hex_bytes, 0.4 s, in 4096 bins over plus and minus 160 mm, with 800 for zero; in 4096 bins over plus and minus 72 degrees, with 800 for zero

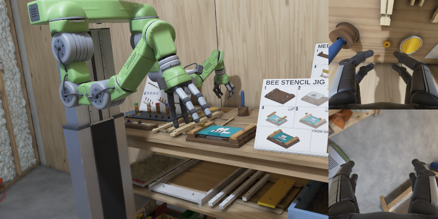R 53 215 875, 26 94 -22, 34 -30 -89, 126, tips 18 -74 147, 18 74 147, -18 74 147, -18 -74 147. L 334 348 1927, 18 93 32, -80 -4 59, 44, tips 18 30 147, 18 -30 147, -18 -30 147, -18 30 147. Base. Camera 461, -2 20 98, 100 10 0

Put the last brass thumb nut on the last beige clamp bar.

8008008008008008000008008008008008008008008008008008008007F38A3AEB7B77FC6CAA72800800800800800800800800800800800800800800800
